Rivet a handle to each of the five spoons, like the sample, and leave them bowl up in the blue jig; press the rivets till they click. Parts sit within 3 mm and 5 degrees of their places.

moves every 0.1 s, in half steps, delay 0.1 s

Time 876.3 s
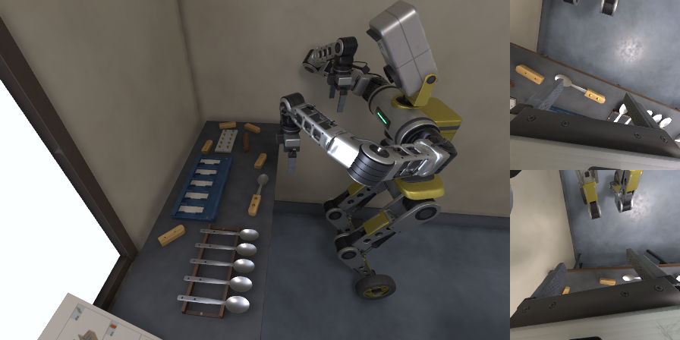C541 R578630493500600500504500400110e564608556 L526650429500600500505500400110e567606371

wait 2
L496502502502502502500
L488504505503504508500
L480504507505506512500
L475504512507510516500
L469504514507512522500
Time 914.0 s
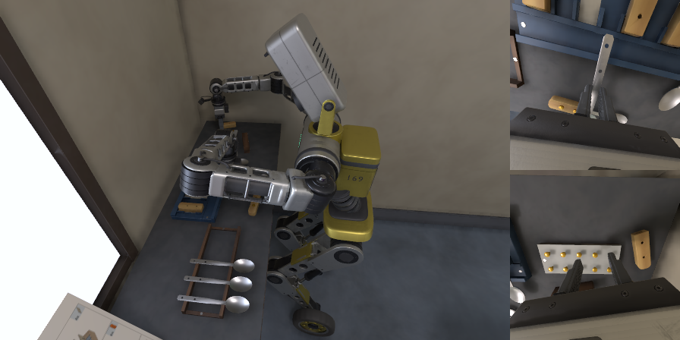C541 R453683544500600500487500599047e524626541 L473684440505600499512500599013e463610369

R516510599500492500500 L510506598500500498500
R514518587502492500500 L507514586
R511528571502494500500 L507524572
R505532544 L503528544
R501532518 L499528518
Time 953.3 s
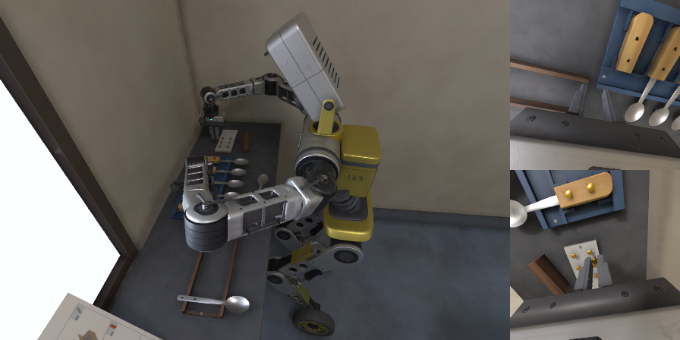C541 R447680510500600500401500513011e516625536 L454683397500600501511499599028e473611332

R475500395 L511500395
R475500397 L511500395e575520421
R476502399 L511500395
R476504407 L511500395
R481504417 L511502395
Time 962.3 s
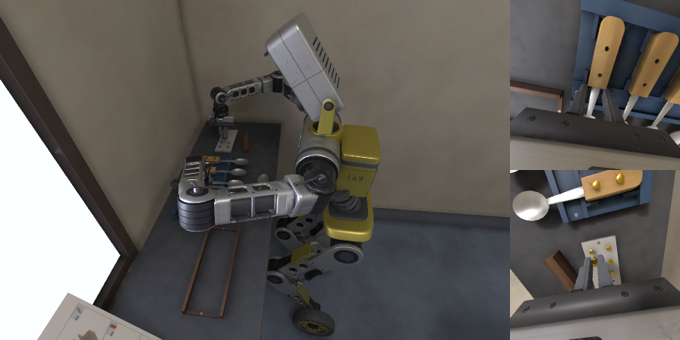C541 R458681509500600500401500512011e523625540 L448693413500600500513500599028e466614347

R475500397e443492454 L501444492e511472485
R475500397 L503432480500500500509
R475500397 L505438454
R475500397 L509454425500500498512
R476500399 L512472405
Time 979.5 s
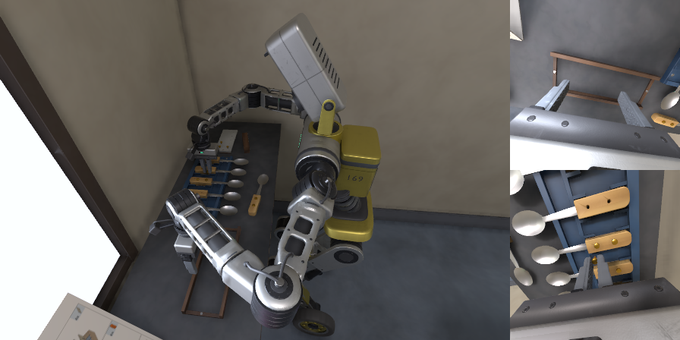C541 R446681450500600500401500512011e493624504 L455671351500600499513500599089e507622301

R486506435
R490508463
R495506484
hold
hold
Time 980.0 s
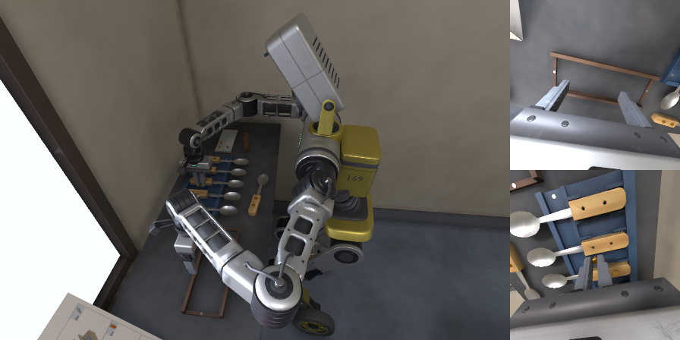C541 R442682435500600500401500512011e489625490 L455671351500600500513500599089e507622301

hold
hold
R500502494
R499504488
R499508484
R497512484
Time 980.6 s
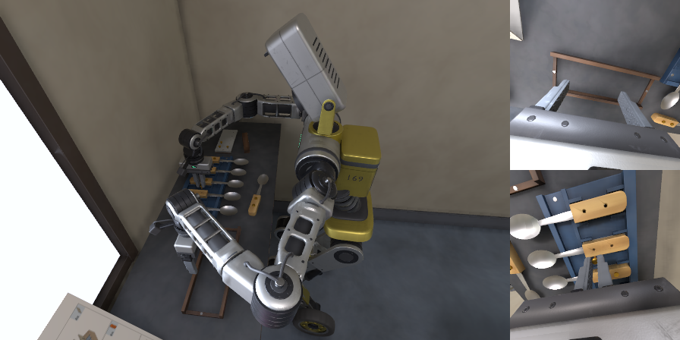C541 R442683434500600500401500512011e489626489 L455671351500600500513500599089e507622301

R497514490
R500514496
R500514500
R500516500
R500516500
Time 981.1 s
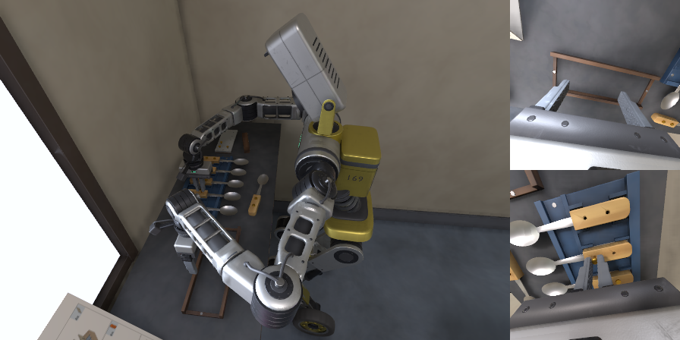C541 R442686432500600500401500512011e488628487 L455671351500600500513500599089e507622301

R500514500500500500517
hold
hold
hold
R500498500
R500488504
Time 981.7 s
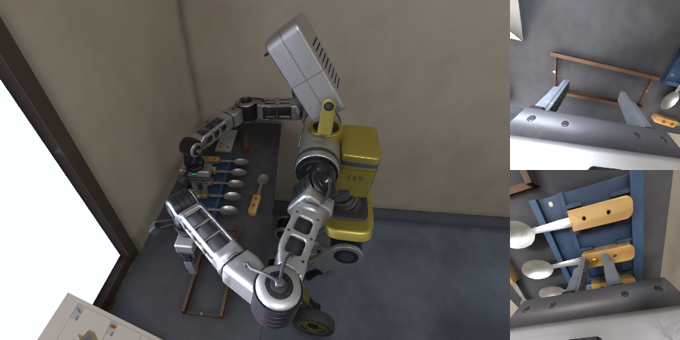C541 R442689432500600500401500512028e488629486 L455671351500600500513500599089e507622301

R501478514
R505474542
R508478570
R510484594
R511492604
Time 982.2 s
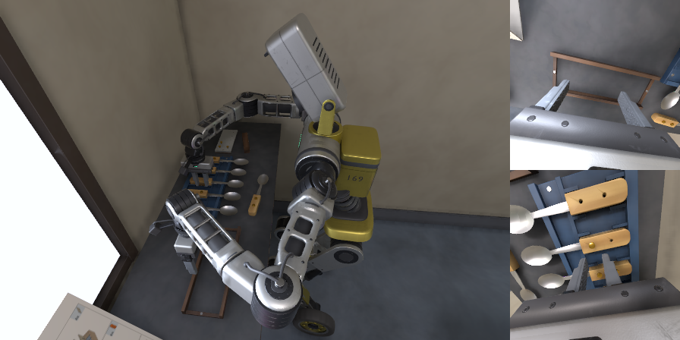C541 R443684440500600500401500512028e490626495 L455672351500600500513500599089e507622301

R511498610
R513500611
R513500613
R511500614
R511500614e548492565
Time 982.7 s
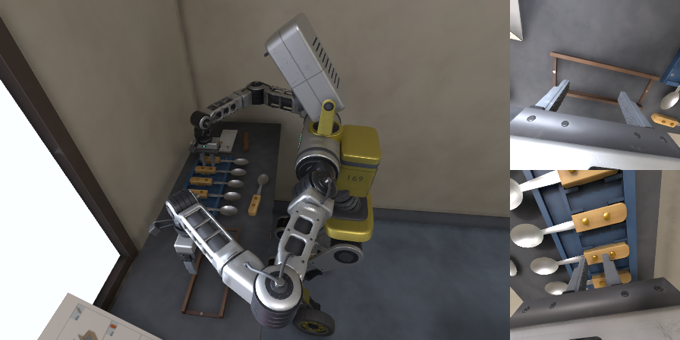C541 R446683469500600500401500512028e500626517 L455671351500600500513500599089e507622301

R511502612
R511500612
R513500611
R513502609
R511506606
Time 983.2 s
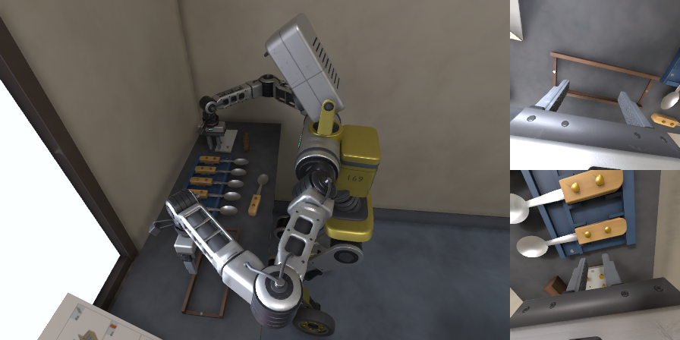C541 R449683499500600500401500512028e513625533 L455671351500600500513500599089e507622301

R510514598
R509520584
R505526554
R502528524
R500518506
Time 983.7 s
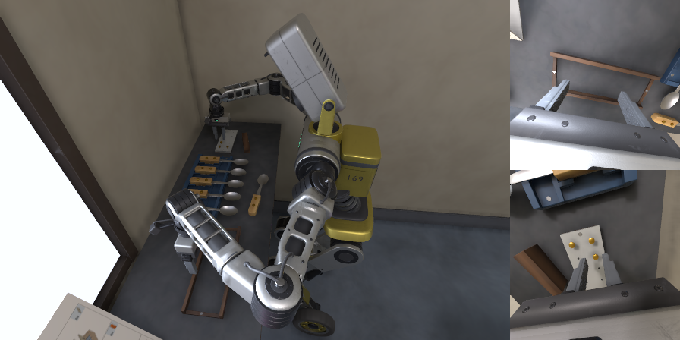C541 R452687522500600500401500512028e522627540 L455671351500600500513500599089e507622301

R500506502
hold
hold
hold
R500508500
R500516500
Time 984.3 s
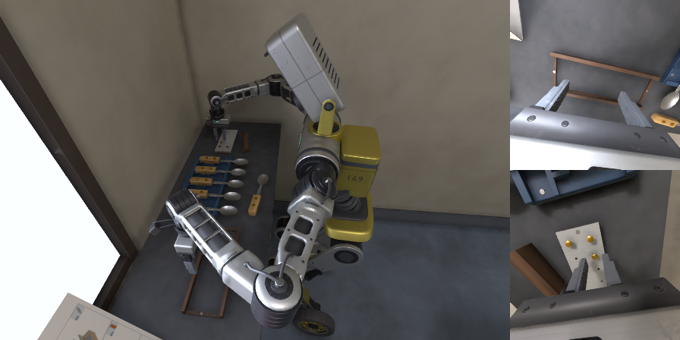C541 R452689523500600500401500512028e522628540 L455671351500600500513500599089e507622301

R500520500
R500516500
R500510500
hold
hold
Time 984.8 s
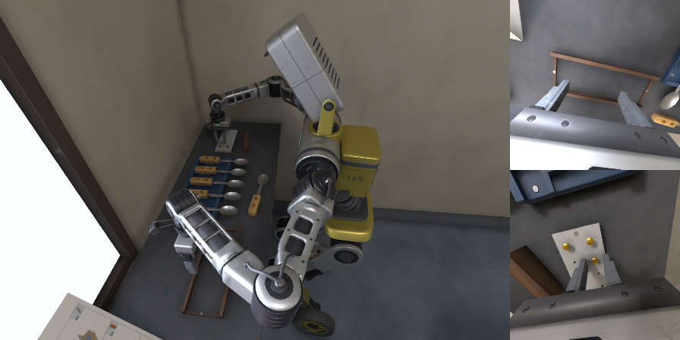C541 R452693523500600500401500512028e522630540 L455671351500600500513500599089e507622301

R500500500500500500473
hold
hold
hold
R500496500
R500482500
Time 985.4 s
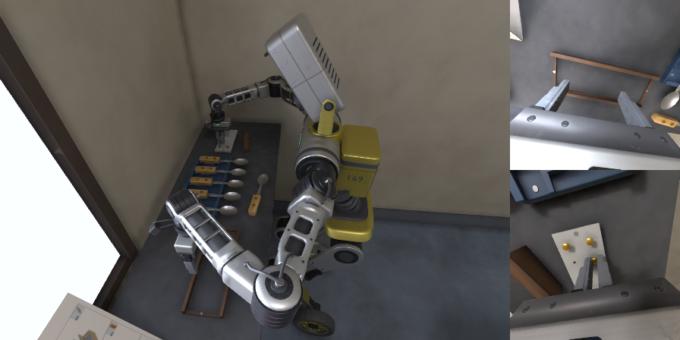C541 R452693523500600500401500512011e522630540 L455671351500600500513500599089e507622301

R500466498
R495452482
R492448462
R486458433
R482474413e464482472
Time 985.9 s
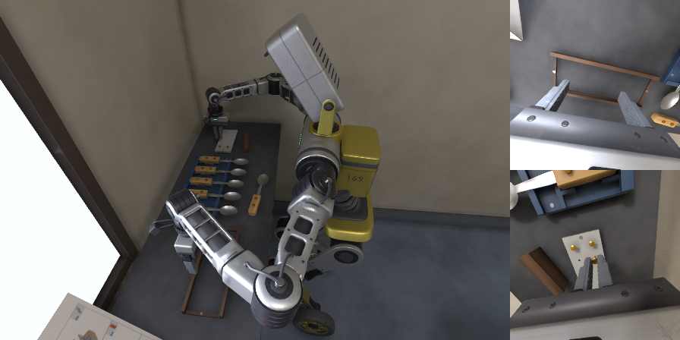C541 R451683517500600500401500512011e520626539 L455671351500600500513500599089e507622301

R478488399
R477494391
R477500387
R475500389
R475500389
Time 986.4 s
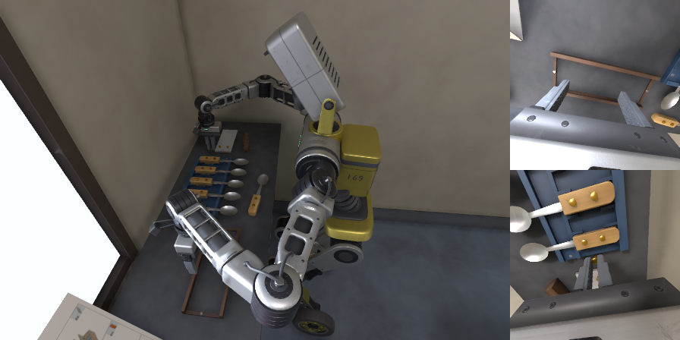C541 R445680490500600500401500512011e508624528 L455672351500600500513500599089e507621301

R477500389
R477500389
R475500389
R475500389
R477500393
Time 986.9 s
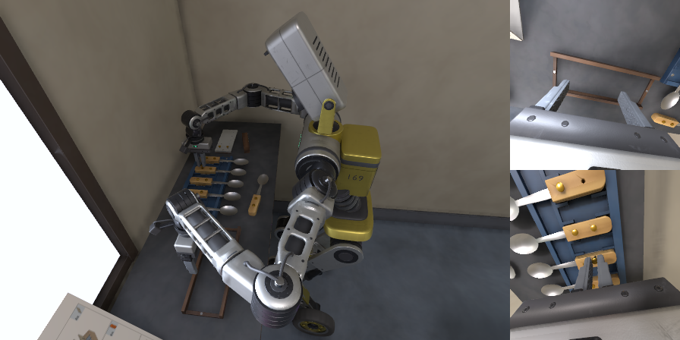C541 R438681460501600500401501512011e495624508 L455671351500600499513500599089e507621301

R480502399
R480504409
R486508435
R492510462
R497506484
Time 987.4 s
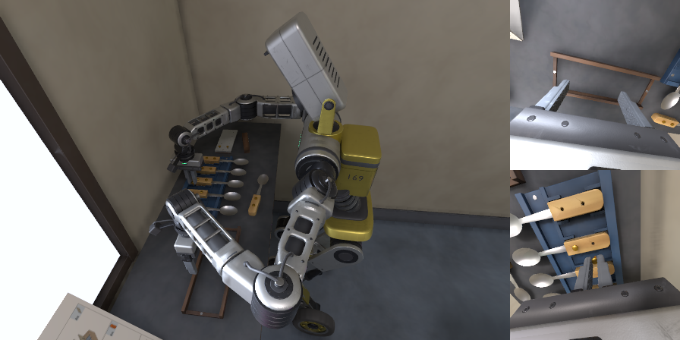C541 R433682437500600500401500512011e488625485 L455672351500600500513500599089e507621301

hold
R500500500
hold
hold
R499504492
R499508484
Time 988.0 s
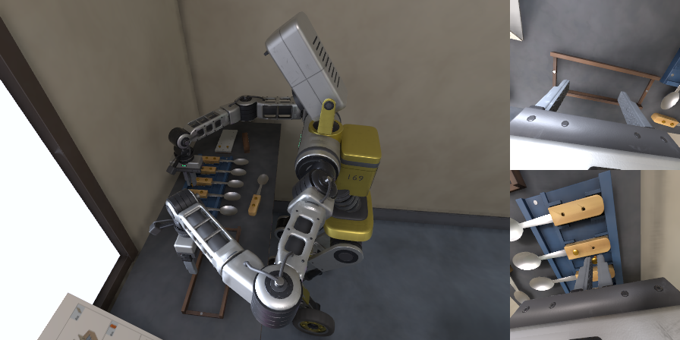C541 R433682436500600500401500512011e488626483 L455671351500600500513500599089e507621301

R499512482
R499514488
R500516494
R498518500
R500520500
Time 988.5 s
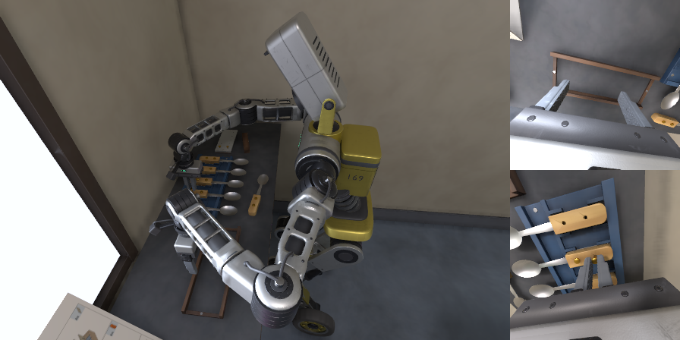C541 R433686433500600500401500512011e488627479 L455671351500600500513500599089e507621301

R500518500500500500517
hold
R500502500
hold
hold
R500492500
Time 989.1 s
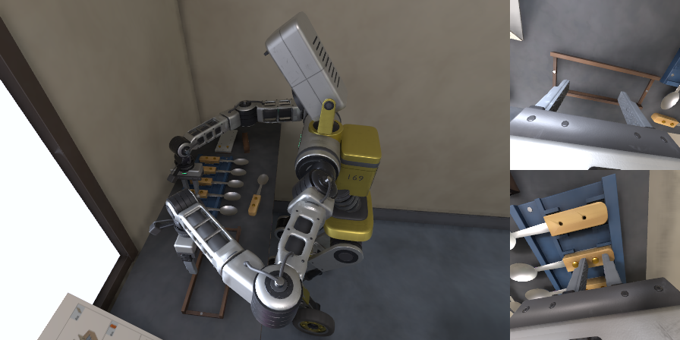C541 R433689433500600500401500512028e488629479 L455671351500600500513500599089e507621301

R504484500
R516484497
R526494496
R522506497
R510518499
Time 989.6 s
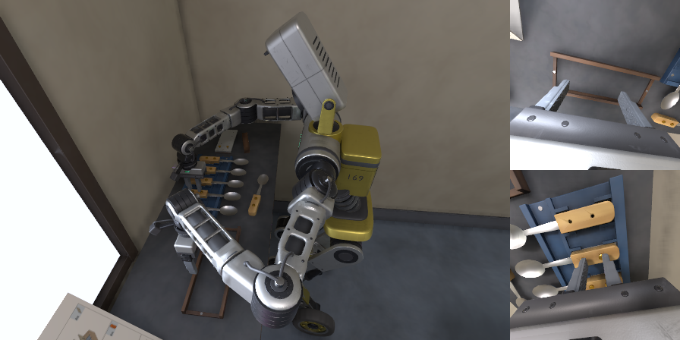C541 R436686432500600500401500512028e488628482 L455671351500600500513500599089e507621301

R504524500
R502526500
R502534500
R502538500
R502526500
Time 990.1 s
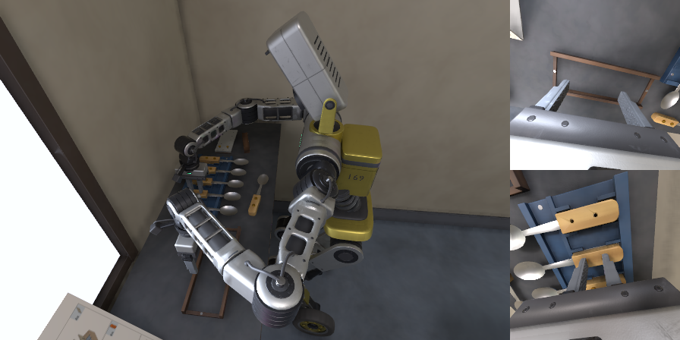C541 R437688432499600500401499512027e488629483 L456671351500600500513500599089e507621301

R502512500
R502494504
R505480512
R510472535
R518476561
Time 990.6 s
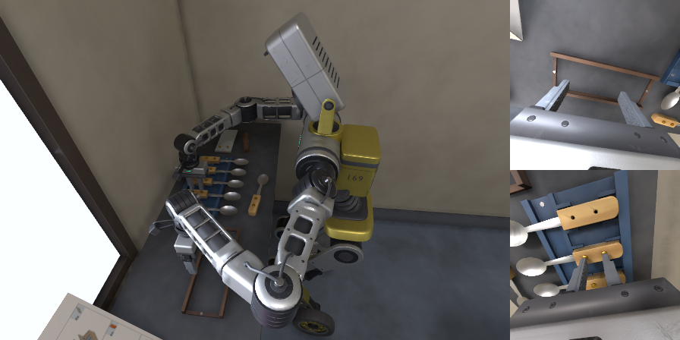C541 R438686434500600500401500512028e488628484 L455672351500600500513500599089e507621301

R523486583
R526494593
R528498598
R528500600
R529500602
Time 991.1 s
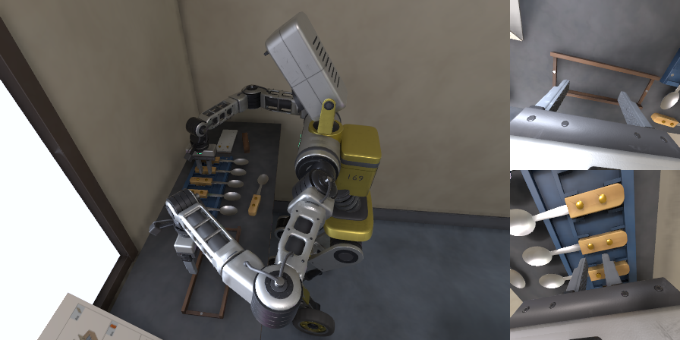C541 R445683457500600500401500512028e494626507 L455671351500600500513500599089e507621301

R529500602e549494579
R530500600e553494575
R530500600e554496567
R528500600e558496562
R528500600
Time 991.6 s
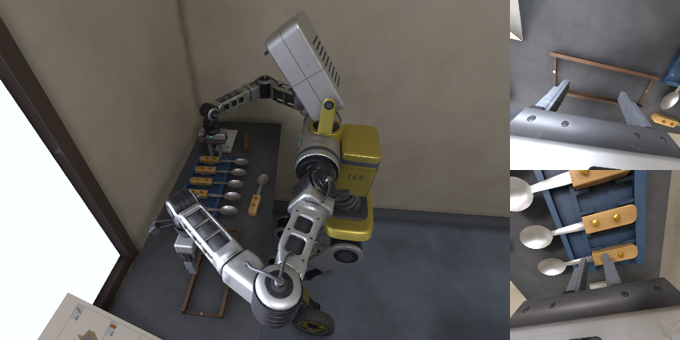C541 R453683484500600500401500512028e507625528 L456672351500600500513500599089e507621301

R528502596
R526508593
R523516583
R521522571
R513526545
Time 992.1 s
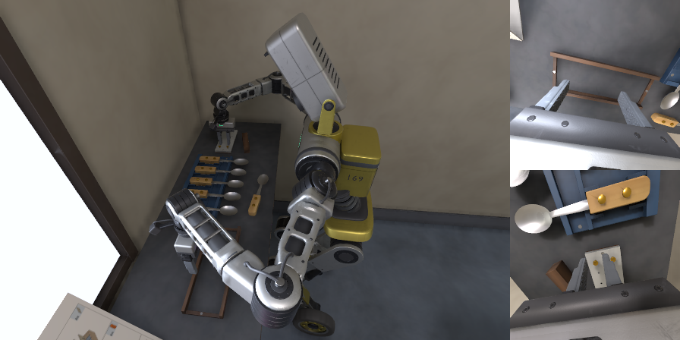C541 R460685508500600500401500512028e523625540 L455671351500600500513500599089e507621301

R505526520500500500500
R500518504
R500506502
hold
hold
hold
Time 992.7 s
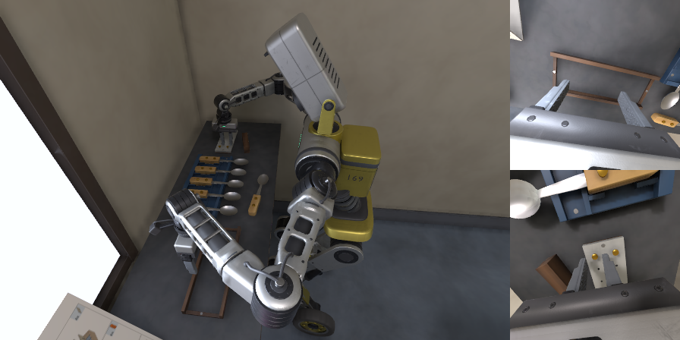C541 R461690513500600500401500512028e526627543 L455671351500600500513500599089e507621301

R500508500
R500514500
R500518500
R500518500
R500512498
hold
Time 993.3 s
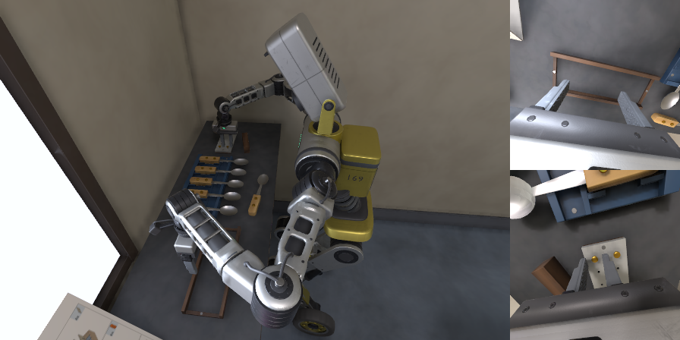C541 R461693513500600500401500512028e526629542 L455671351500600500513500599089e507621301

R500500500
R500500500500500500473
hold
R500500500
hold
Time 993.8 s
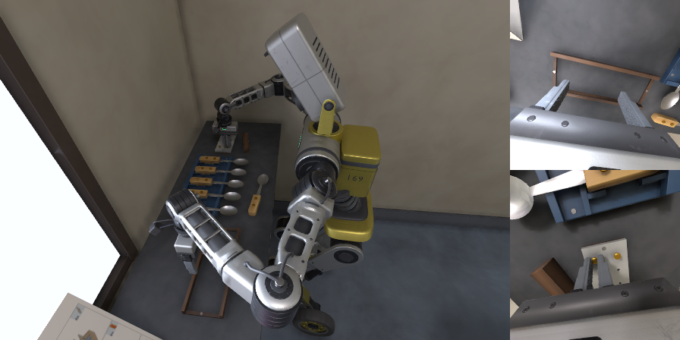C541 R461693513500600500401500512011e526629542 L455671351500600500513500599089e507621301

R500498500
R500484500
R500466498
R497452484
R492448464
R486458437
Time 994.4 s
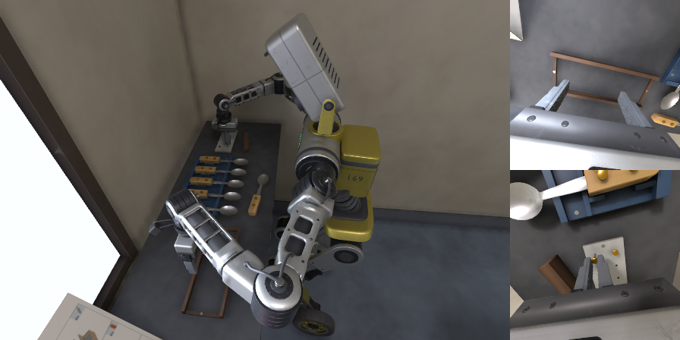C541 R461687512500600500401500512011e526627542 L455671351500600500513500599089e507621301

R483474415e454482469
R480486403
R477494395
R477500391
R477500391
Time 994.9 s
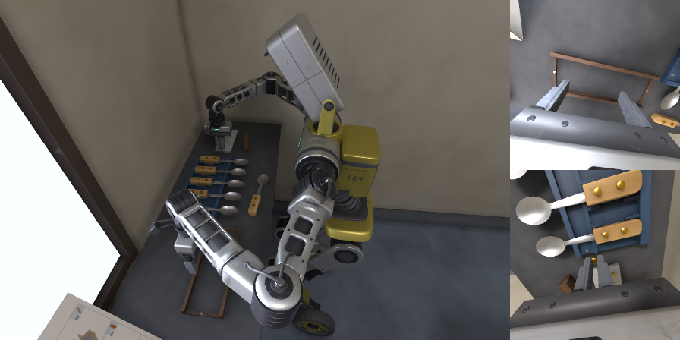C541 R456680489500600500401500512011e513623533 L455671351500600500513500599089e507621301

R475500393
R475500391
R477500391
R477500391
R477500391
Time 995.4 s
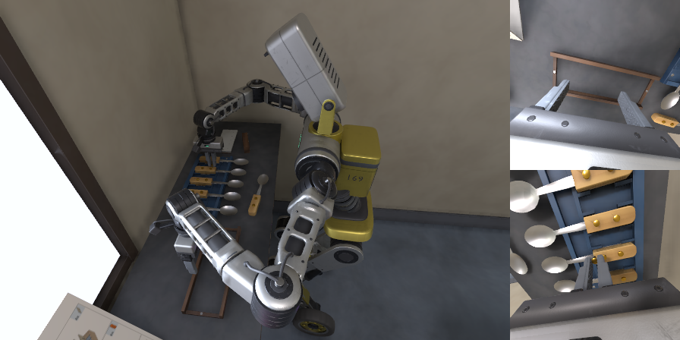C541 R449680460500600500401500512011e497624514 L455671351500600499513500599089e507621301

R477500391
R477500393
R477502395
R480502403
R480504413
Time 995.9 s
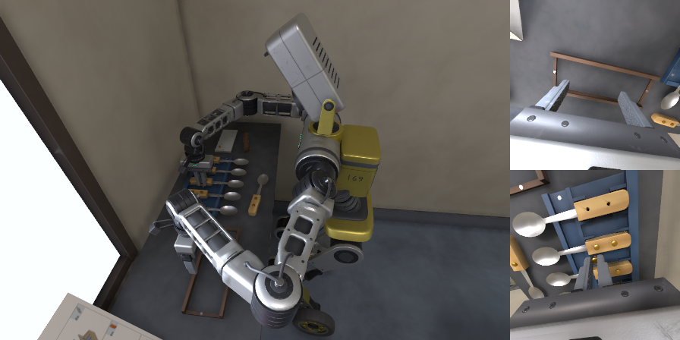C541 R443681432501600500401501512011e489624487 L455671351500600499513500599089e507621301

R486506439
R492510464
R495506486
hold
R500500500
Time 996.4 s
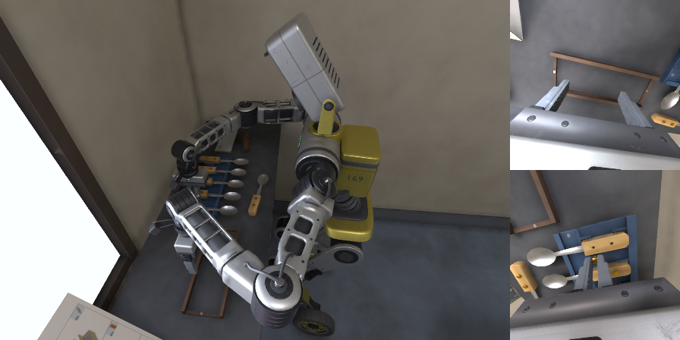C541 R440682417500600500401500512011e488626471 L455671351500600500513500599089e507621301

hold
hold
R499504492
R497506484
R497512482
R499516486
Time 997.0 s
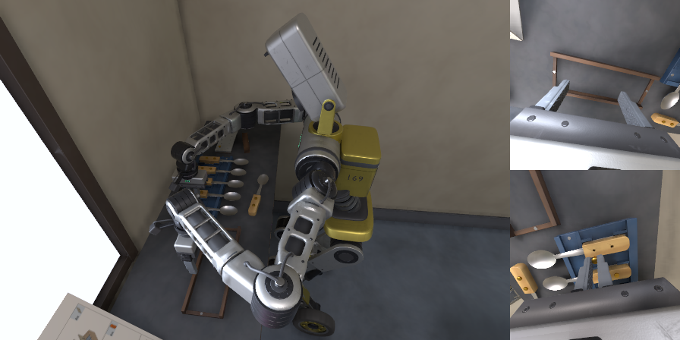C541 R440683416500600500401500512011e488626469 L455671351500600500513500599089e507621301

R500518494
R500518498
R500518500
R500516498500500500517
R500510500
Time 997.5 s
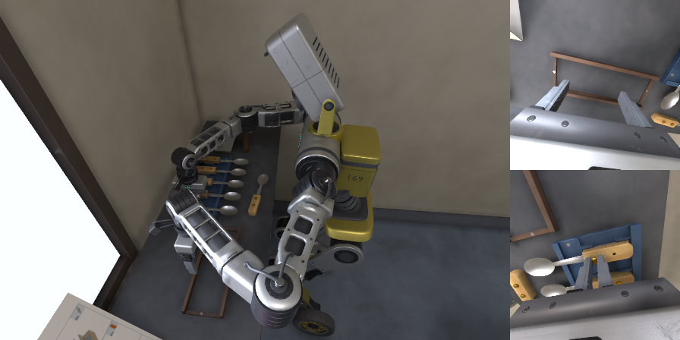C541 R440687414500600500401500512011e489628467 L455671351500600500513500599089e507621301

R500504500
hold
R500498500
R500488504
R501478514
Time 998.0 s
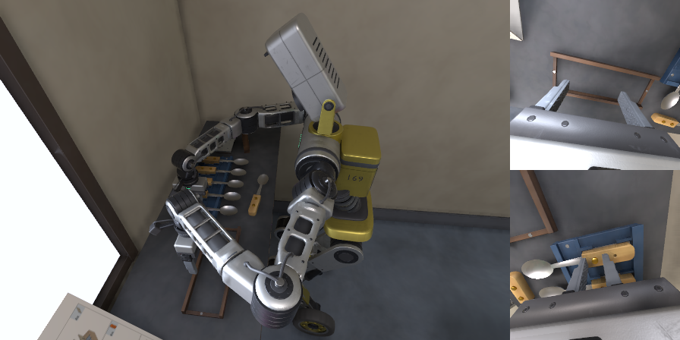C541 R440688414500600500401500512028e489629467 L455672351500600500513500599089e507621301

R505474540498500500500
R506478568
R510484592496500500500
R512492599496500500500
R513498605496500500500
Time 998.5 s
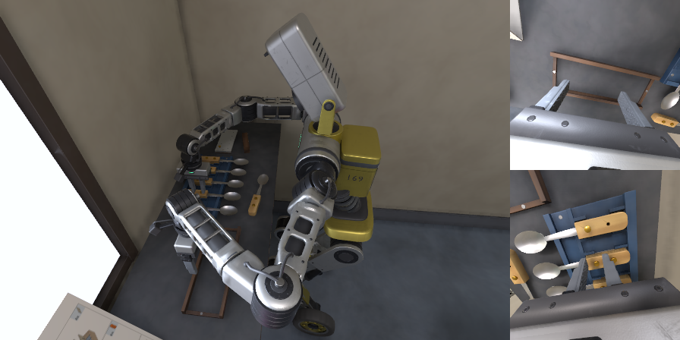C541 R441683430499600498401499512028e488626483 L455672351500600500513500599089e507622301

R511500610496500498500
R511502612496500498500
R513502609496500498500
R513500609496500500500
R511500610496500500500
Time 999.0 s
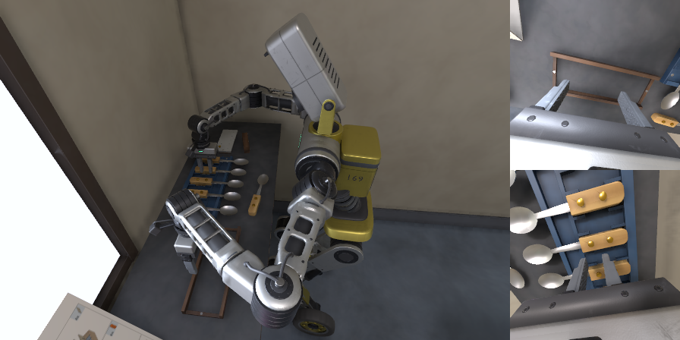C541 R445683459499600494401500512028e496626510 L455672351500600500513500599089e507622301

R511500610
R513500609496500498500e550496567
R513500609
R511500610496500500500
R511502606496500500500
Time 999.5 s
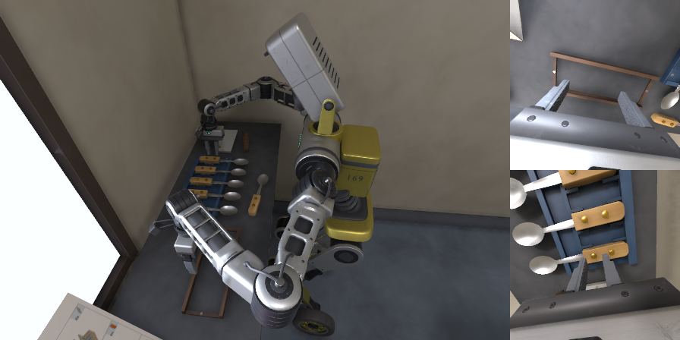C541 R448683488499600490401500512028e509626529 L455671351500600500513500599089e507621301

R510504602
R510512594498500500500
R509522580498500500500
R505528552498500500500
R502528524
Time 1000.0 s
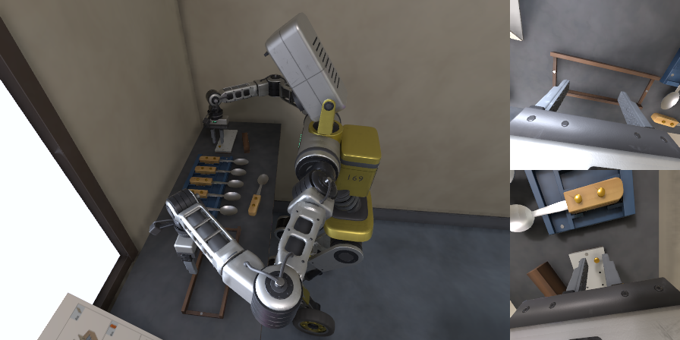C541 R451686512498599487401500512028e520628539 L455671351500600500513500599089e507621301

R500518506
hold
hold
R500500500
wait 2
R500508500
R500514500
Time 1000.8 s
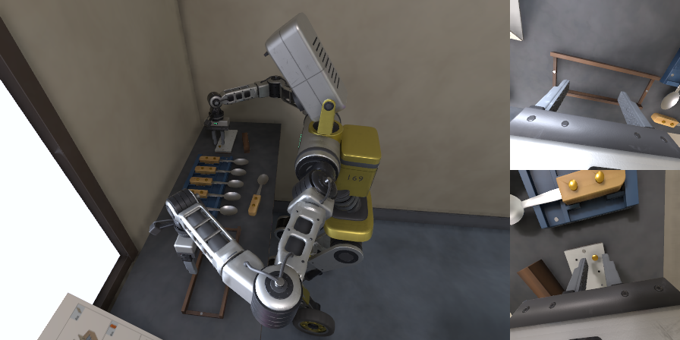C541 R451689514498599487401500512028e521630539 L455671351500600500513500599089e507621301

R500518500
R500518500
hold
hold
R500500498
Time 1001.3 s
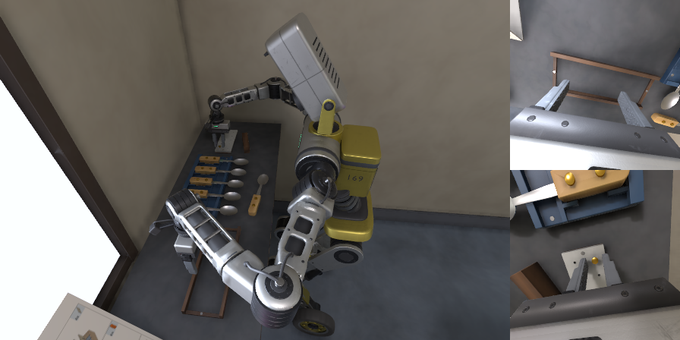C541 R451693514499599487401500512028e521632539 L455671351500600500513500599089e507621301

R500500498500500500473
R500500500
hold
hold
R500490500
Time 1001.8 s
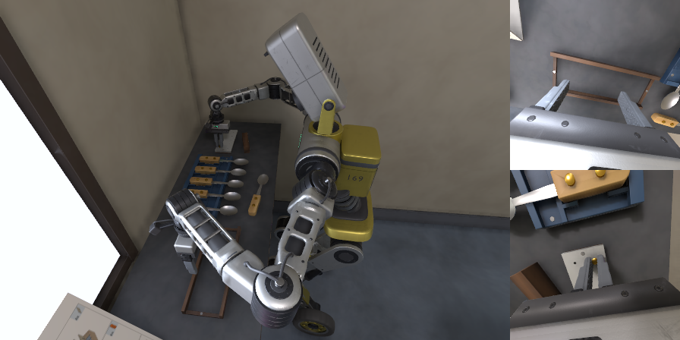C541 R451693514499599487401500512011e521632539 L455671351500600500513500599089e507621301

R500476500
R497460492
R496450476
R491450450
R485464427
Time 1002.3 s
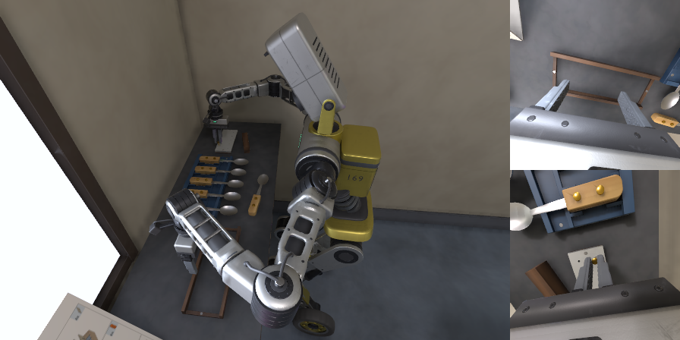C541 R450684510498599487401500512011e521629539 L455671351500600500513500599089e507621301

R480480407e456486467
R479492397e451490459
R477496393e449496451
R477500391e448498445
R477500391
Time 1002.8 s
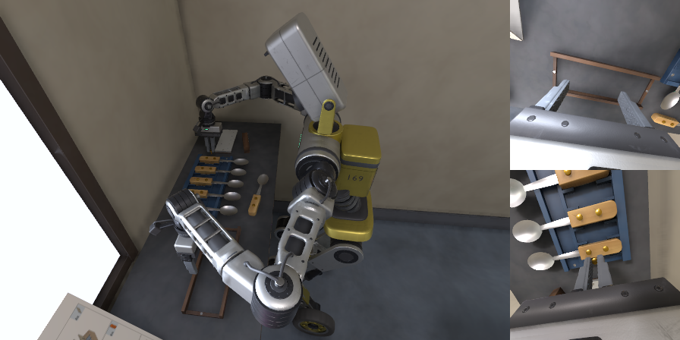C541 R445680485499599487401500512011e509626530 L455672351500600499513500599089e507621301

R477500391
R477500391
R477500391
R477500391
R479500391
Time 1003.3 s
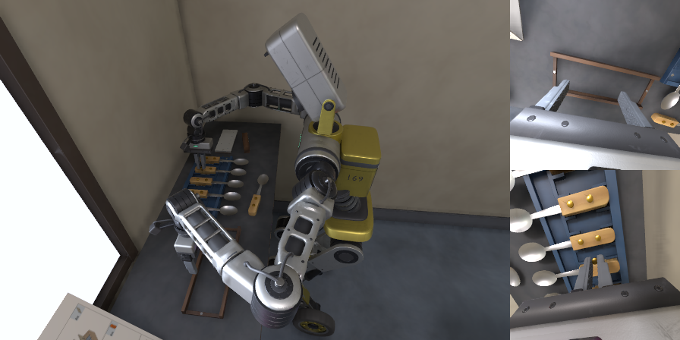C541 R439680456499599487401500512011e496626511 L455671351500600499513500599089e507621301

R479500393
R477500395
R478502399
R480504405
R485506425
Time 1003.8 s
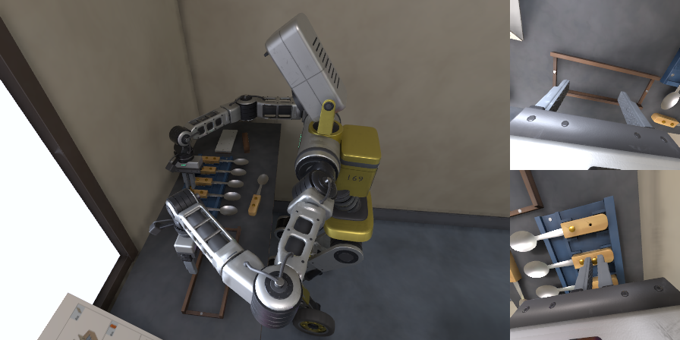C541 R433681428499599487401501512011e488626485 L455671351500600499513500599089e507621301

R491508450
R494508476
hold
hold
hold
